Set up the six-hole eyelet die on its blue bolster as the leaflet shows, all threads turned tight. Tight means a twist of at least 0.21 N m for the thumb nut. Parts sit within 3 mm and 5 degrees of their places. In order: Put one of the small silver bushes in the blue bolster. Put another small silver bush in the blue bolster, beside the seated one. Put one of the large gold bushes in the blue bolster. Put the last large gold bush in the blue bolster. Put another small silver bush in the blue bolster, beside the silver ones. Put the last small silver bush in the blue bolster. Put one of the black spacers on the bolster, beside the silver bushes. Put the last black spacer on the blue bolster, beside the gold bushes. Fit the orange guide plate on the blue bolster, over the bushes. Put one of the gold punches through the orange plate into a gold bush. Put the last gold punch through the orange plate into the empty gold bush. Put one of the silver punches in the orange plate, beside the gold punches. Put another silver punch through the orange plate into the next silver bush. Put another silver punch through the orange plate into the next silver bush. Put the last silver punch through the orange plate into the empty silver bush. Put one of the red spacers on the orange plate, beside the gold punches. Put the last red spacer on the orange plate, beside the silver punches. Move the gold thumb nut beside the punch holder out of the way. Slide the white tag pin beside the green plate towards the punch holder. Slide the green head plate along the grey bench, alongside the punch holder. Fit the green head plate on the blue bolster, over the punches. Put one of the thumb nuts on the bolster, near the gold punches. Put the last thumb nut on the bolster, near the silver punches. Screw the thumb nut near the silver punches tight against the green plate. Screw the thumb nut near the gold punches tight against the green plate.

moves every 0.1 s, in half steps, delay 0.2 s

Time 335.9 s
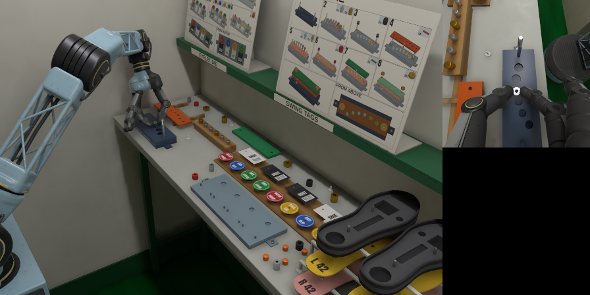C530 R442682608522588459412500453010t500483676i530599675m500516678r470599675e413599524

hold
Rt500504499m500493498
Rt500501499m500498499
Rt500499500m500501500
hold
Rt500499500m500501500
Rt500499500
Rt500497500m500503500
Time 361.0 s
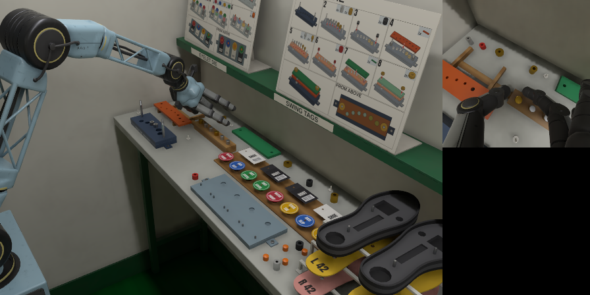C530 R483679618532580551587496451025t500475676i530624658m500524678r470624658e399575496

R534512521505544497500e465522568
R532506521503546496500e465526568
R535504520503544496500e469530571
R536502522503542496500e476534568
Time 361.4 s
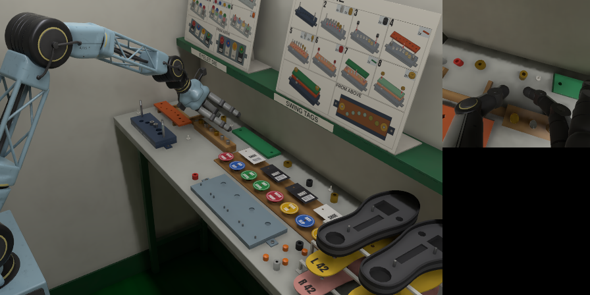C530 R490683621545578543572497431028t500473676i530625657m500524678r470624657e396579508

R535500520501534496500e486532556
R529498516501524496500
R519498508
R507498504500504498500
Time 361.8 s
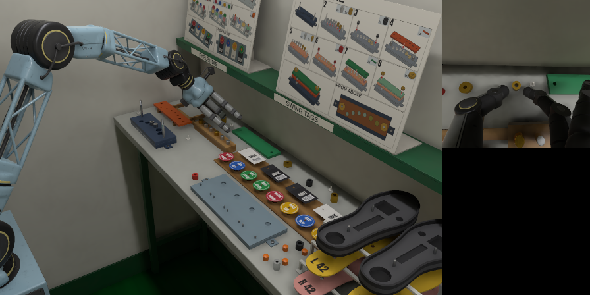C530 R498684625557577529548497412028t500473676i530625657m500524678r470625657e393585520

hold
hold
hold
R505502503
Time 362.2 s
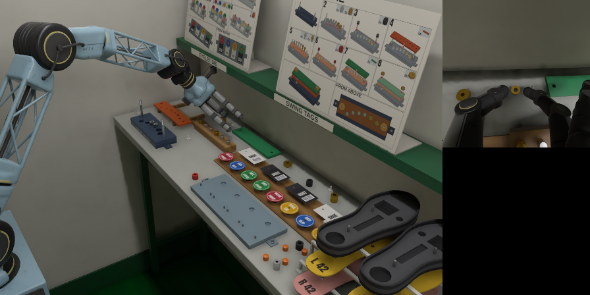C530 R500683626558577527545497411028t500473676i530625657m500524678r470625657e393587523

R509506508
R509512508
R504516503
R500516500
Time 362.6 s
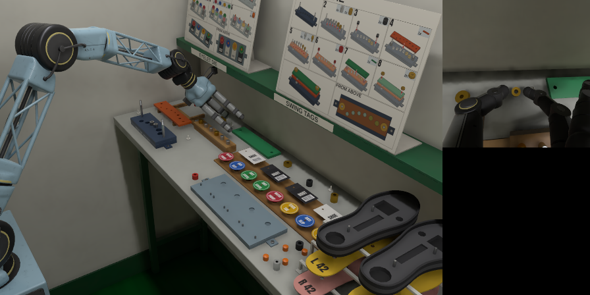C530 R501684627558577527545497411028t500473676i530625657m500524678r470625657e393588524

R500514500
R500510500
hold
hold
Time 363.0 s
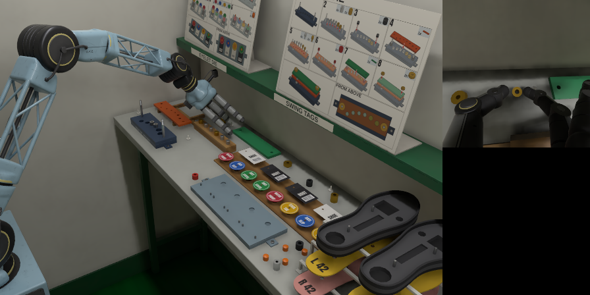C530 R501687627558576527545497411028t500473676i530625657m500524678r470625657e394590525

R500500500
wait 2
Rt500504500m500497500
Rt500505500m500496500
Rt500505500m500496500
Rt500505500m500496500
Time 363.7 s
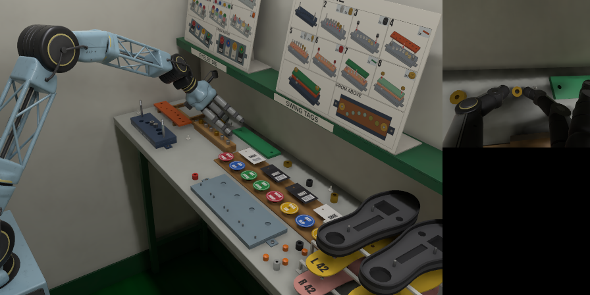C530 R501688627559576527545497411025t500475676i530625657m500523678r470625657e394590526

Rt500505500m500496500
Rt500505500m500496500
Rt500501499m500498499
Rt500504498i500497502m500493497r500496504
Rt500505497i500492507m500491496r500493506
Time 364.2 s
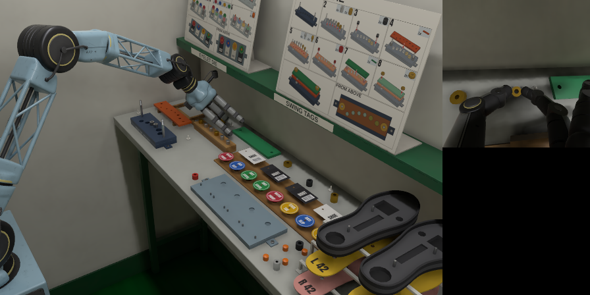C530 R501688627559576527545497411017t500480676i530625657m500520678r470625657e394590526

Rt500505498m500492497r500493506
Rt500505498i500492506m500492497r500492506
Ri500492506r500492506
Ri500492506r500492506
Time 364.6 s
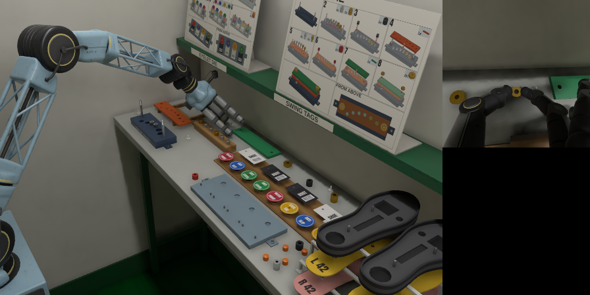C530 R501688627558576527545497411015t500480675i530619662m500519677r470619662e394590526

Ri500492505r500492505
Ri500493505r500492505
Ri500496502r500492505
Ri500496502r500492505
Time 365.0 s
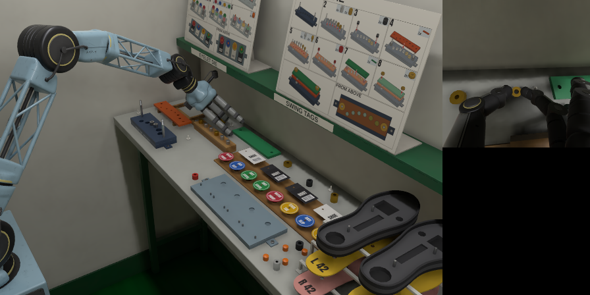C530 R501688627558576527545497411015t500480675i530610669m500519677r470610669e394590526

Ri500500499m500492498
R500496500
R500494500r500498501
R500490500
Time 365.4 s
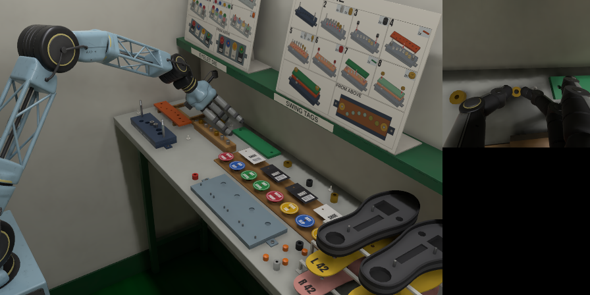C530 R501688627559576527545497411015t500480675i530600675m500519677r470603673e394590526

R496486497
R487480493500496500500r500499500
R468474485500486500500
R448466475500470502500r500498501
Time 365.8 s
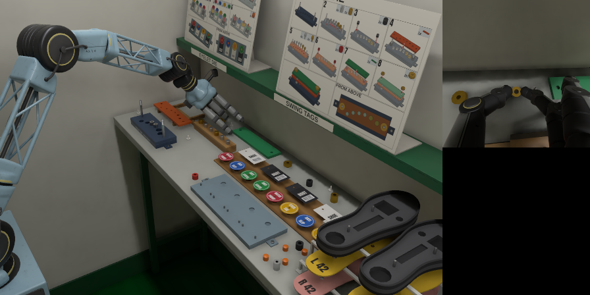C530 R501687627559576527545497411015t500480675i530601675m500519678r470600674e394589525

R439466469497460505500r500497501
R443466470494456507500e516454411
R448472473494456509500e518464422
R450472475492454509500r500498501e519472430
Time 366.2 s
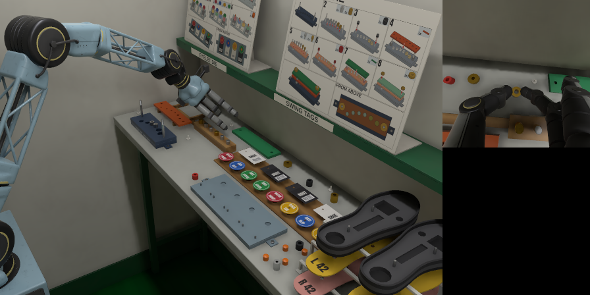C530 R492680623552577536560497420015t500480675i530601674m500519678r470598675e393581513

R454472474490454510500e521480439
R454476474488454510500e517486448
R449472471486450509500e516488450
R440470465482444508500e518488451
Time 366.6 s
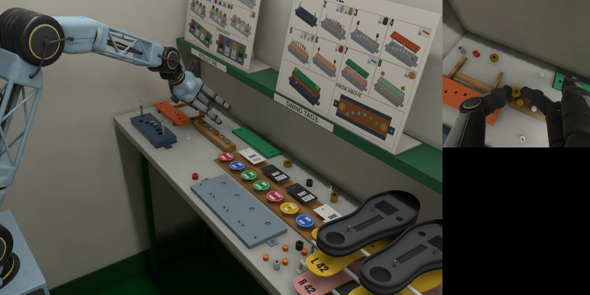C530 R481675618536581545582496443015t500480675i530601674m500519678r470595676e395574499

R431464457482442508500e510486451
R415462446480446508500e490480451
R405470435485458505500
R403494427493478503500
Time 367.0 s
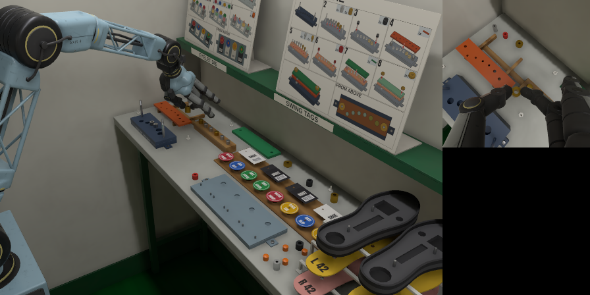C530 R469669611515588545597495476015t500480675i530601674m500519678r470595677e397571489

R423528431502492502500
R456562446509498504500
R487574467510500502500
R500564482505500503500
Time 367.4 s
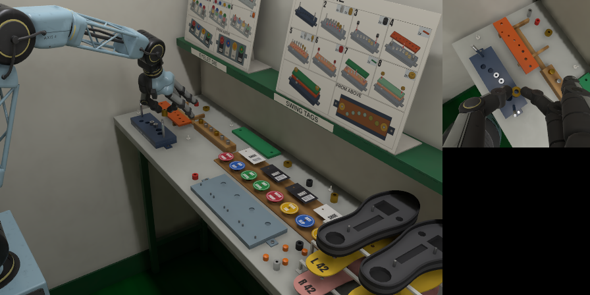C530 R450667598506590543600495495015t500480675i530601674m500519678r470595677e386565478

R499538496
hold
R500504500500500500500
hold
